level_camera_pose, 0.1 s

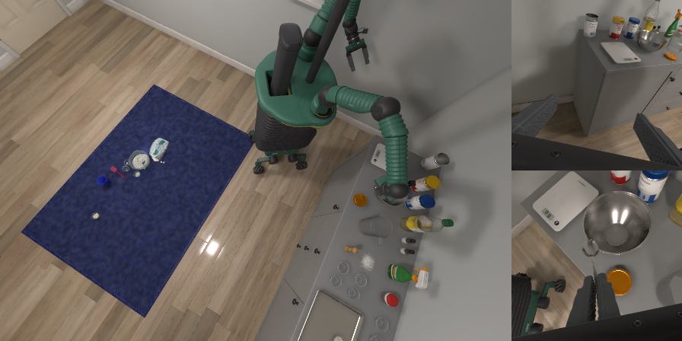R 684 961 215, 38 89 24, 48 3 -88, 6. L 726 990 1029, 44 53 -72, -86 1 -52, 110. Base. Camera 2012, 4 95 29, 100 -4 0
R671740304538589524548503412006 L681748507544553428414501448110 B500500500

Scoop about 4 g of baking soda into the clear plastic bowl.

R672742302538589525548504412000 L682748505544553428414501448110 B514493514
